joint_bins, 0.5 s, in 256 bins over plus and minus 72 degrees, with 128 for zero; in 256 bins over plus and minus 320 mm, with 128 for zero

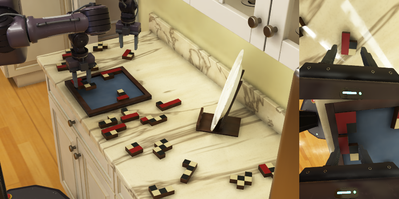R joints 95 5 -112 107 -68 -2 -92, 340 31 57, 0 0 -100, 97 23 0, 46. L joints 96 32 -126 60 -63 20 1, 602 309 55, 0 0 -100, 85 -52 0, 61. Torso joints 852. Base. Camera 171 -1672 1096, 22 80 -55, 97 -26 0

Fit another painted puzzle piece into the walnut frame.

126 128 126 127 130 126 127 82 128 128 128 128 128 128 128 141 128 128 128 128
